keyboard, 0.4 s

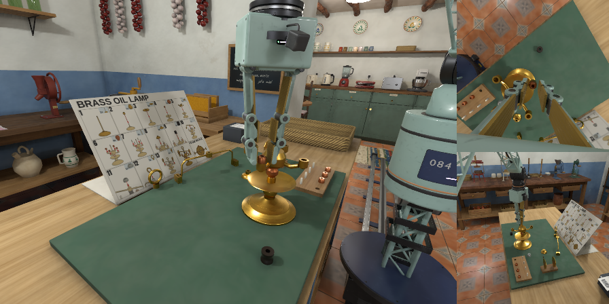R 76 159 433, 0 100 0, -98 0 -20, 29. Camera 355, 1 35 94, 100 -3 0

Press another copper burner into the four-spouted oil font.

> d1 r10
